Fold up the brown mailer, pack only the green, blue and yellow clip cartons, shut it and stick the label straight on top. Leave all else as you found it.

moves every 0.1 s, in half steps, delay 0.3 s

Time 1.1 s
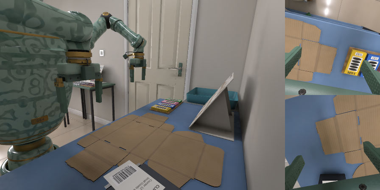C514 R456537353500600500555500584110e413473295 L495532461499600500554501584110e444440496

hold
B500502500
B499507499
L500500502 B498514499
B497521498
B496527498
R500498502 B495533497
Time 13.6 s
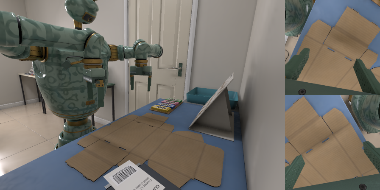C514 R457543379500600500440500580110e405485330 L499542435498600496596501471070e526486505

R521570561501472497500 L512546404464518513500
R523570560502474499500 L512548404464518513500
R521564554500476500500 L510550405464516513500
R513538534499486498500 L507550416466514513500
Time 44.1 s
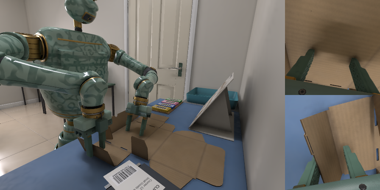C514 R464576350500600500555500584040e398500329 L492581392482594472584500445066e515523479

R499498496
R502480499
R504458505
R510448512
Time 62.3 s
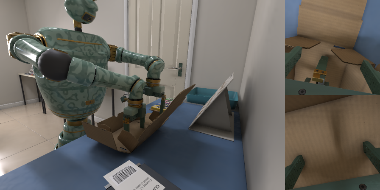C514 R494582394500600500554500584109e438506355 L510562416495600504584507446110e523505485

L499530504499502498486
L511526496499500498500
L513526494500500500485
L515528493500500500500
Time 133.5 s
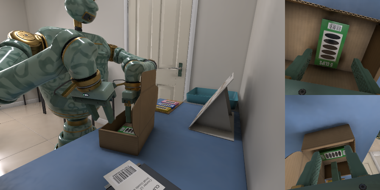C514 R471547351514591539406500534044e397524336 L491561394500600500533500594074e512510463

L522492612e533496607
L522494612e525492609
L529498613503504501500e517496614
L539500607503510501500e508498615
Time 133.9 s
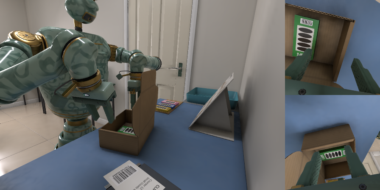C514 R471547351514591539406500534044e397524336 L495555414500600499533501594074e521505480

L552504601502518499500e498504614
L563508594502524499500e488508610
L572510584502528499500
L581510578502528499500
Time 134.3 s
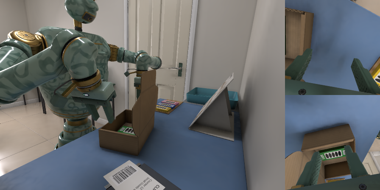C514 R471547351514591539406500534044e397524336 L502555436500600499538501593074e525505503

L586514568502520499500
L587522559
L573536561
L552550574
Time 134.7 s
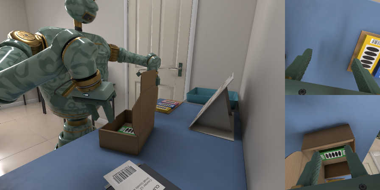C514 R471547351514591539406500534044e397524336 L518557453500600499555501584074e522506524

L533560573
R498498501 L521564561
L511548536
L505524517
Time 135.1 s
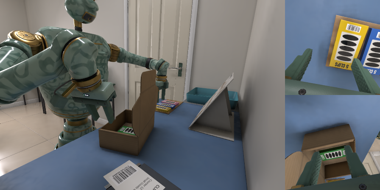C514 R471547351514591539406500534044e397524336 L532566467499600500556500583074e517507536

hold
hold
hold
L530500476500500500466
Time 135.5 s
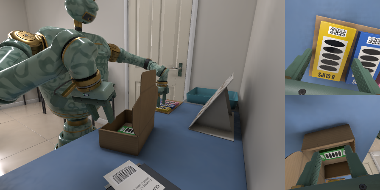C514 R471547351514591539406500534044e397524336 L534574474499600500556500583074e513508542

L564502455
L579504444
L574506448
L546518467
L514532490
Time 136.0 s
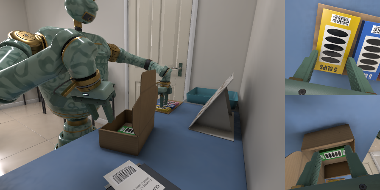C514 R471547351514591538406500534044e397524336 L540574469499600500556500583039e515510537

L486526509
L470510520
L462500526
L463496524
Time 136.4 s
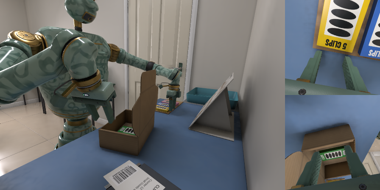C514 R471547351514591539406500534044e397524336 L550578462499600500556500583040e518514527

L479480513
L495466504
L502472499
L502488499
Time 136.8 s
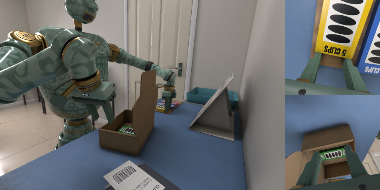C514 R471547351514591539406500534044e397524336 L544580466500600500556500583040e516513533

hold
hold
L467500521500500500534
L435502541
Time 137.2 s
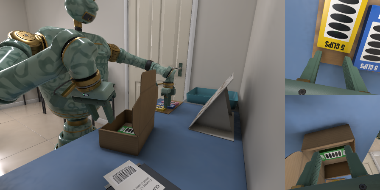C514 R471547351514591539406500534044e397524336 L543575467500600500556500583040e516511534

L420502554
L420502554
L420502554
L426506550
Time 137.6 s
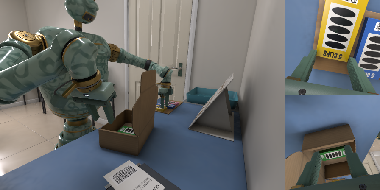C514 R471547351514591539406500534044e397524336 L537575471500600500556500583073e514510539

L452518534
L481530512
L498524501
hold
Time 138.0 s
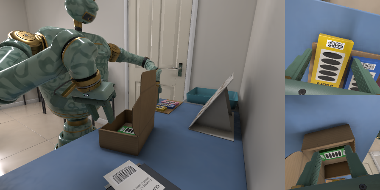C514 R471547351514591539406500534044e397524336 L521576482500600500556500583074e508504551

hold
L499498503500500500476
hold
hold
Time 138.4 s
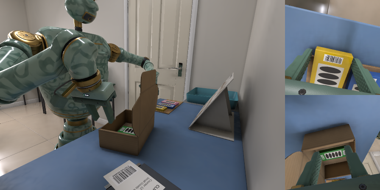C514 R471547351514591539406500534044e397524336 L519580483500600500556500583074e507505552

hold
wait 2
L495460491
L490422476
L482420447
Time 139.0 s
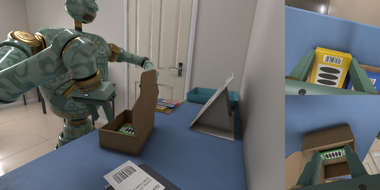C514 R471547351514591539406500534044e397524336 L519580483499600500556500583061e507505552

L472436423
L468448409
L465450406500498500500
L454458412500492500500
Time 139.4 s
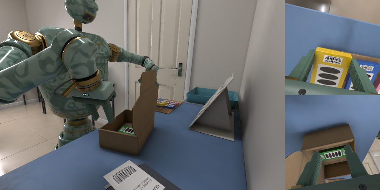C514 R471547351514591539406500534044e397524336 L517569478500600500556500583061e509504550

L442468415500486500500
L431482421498478501500
L424490423498472501500
L427494420498474501500
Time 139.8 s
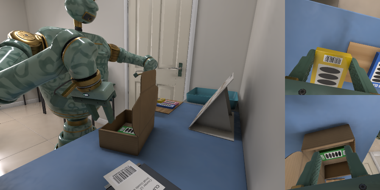C514 R471547351514591539406500534044e397524336 L509558459500600500554500584061e519507531

L437496413498480501500
L451498404499488503500e497502384
L462498399e488506388
L470498396498498501500e480506393
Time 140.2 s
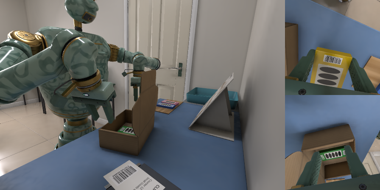C514 R471547351514591539406500534044e397524336 L495556443500600500539499592061e524507509

L474498395e473504399
L475500393e465504402
L477506398e460508410
L480530416e458528431
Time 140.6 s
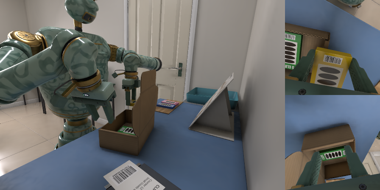C514 R471547351514591539406500534044e397524336 L486556422500600501533499594061e522507485

L484558436
L491578463
L497582484
L501568497
